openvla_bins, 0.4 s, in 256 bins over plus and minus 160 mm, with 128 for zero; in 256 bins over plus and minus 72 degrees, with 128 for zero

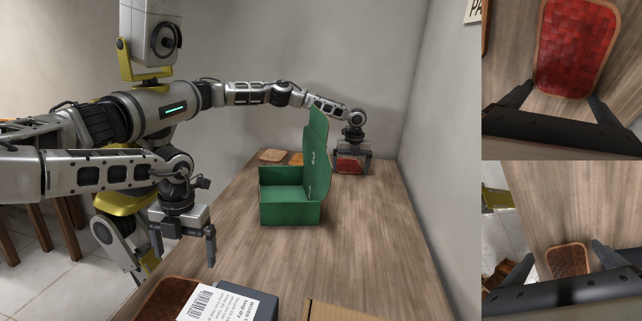R -118 200 573, 3 92 39, 96 8 -26, 110. L 421 39 1048, 3 92 38, 98 5 -20, 105. Base. Camera 465, -3 -92 -38

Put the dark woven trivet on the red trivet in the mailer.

128 128 128 128 128 128 255 128 124 126 128 128 129 220 128 128 128
